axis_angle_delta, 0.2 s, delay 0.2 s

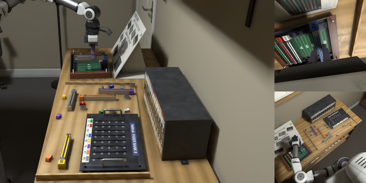R 673 239 897, 0 0 -100, 15 -99 0, 15. Base. Camera 874 -1287 1462, 2 89 -45, 100 0 5

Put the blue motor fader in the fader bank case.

position: -2.9 9.2 -0.8; rotation: 0.01 0.20 0.98 1.2; gripper: 0.0
